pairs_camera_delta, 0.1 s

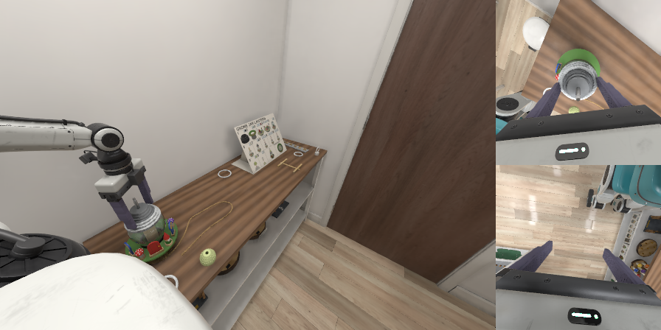R 378 239 17, 0 85 53, -77 -34 55, 128. L -347 152 535, -1 85 53, 0 -53 85, 92. Base. Head 40 32. Camera 588, 0 -85 -53

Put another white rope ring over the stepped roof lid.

L: position x=+0 y=+0 z=+0 grip=+13 | base forward=+0 left=+0 turn_left=+0.0 | head pan=-0.1 tilt=+0.1
